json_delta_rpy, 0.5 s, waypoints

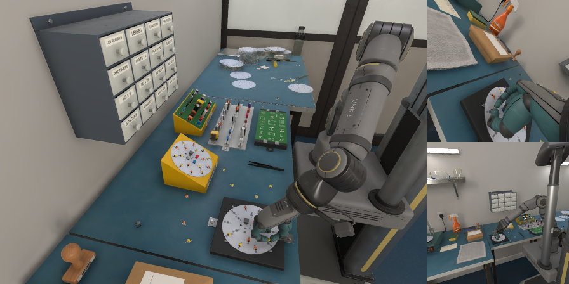R 271 394 24, 0 0 -100, 96 27 0, 0, tips 15 29 91, 16 45 92, 5 36 59. Base. Camera 325 704 488, 18 -80 -58, -97 -22 1

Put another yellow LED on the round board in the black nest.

{"arm": {"position": {"x": -0.4, "y": -0.7, "z": -10.2}, "rotation": {"roll": -0.1, "pitch": 0.0, "yaw": 2.8}, "thumb": {"thumb_x": -0.4, "thumb_y": 1.0, "thumb_z": -1.0}, "index": {"index_x": 0.1, "index_y": -1.2, "index_z": -0.9}, "middle": {"middle_x": -0.1, "middle_y": 0.0, "middle_z": -0.1}}}
